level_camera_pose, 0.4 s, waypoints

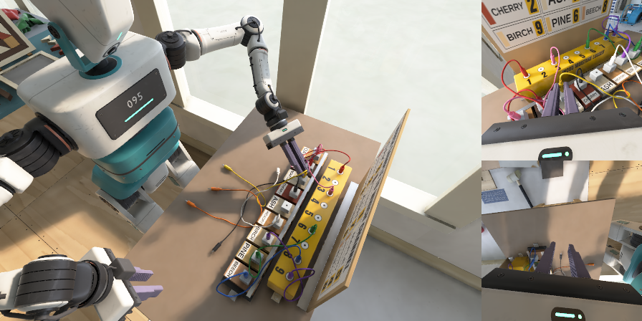R -231 616 116, 20 96 18, -68 0 74, 33. L 179 708 473, 45 54 -71, -85 0 -53, 11. Base. Camera 788, -3 80 60, 100 4 0
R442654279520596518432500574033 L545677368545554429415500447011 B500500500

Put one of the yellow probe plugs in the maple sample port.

R443654279519596518432500574033 L545679369544557431416499446000
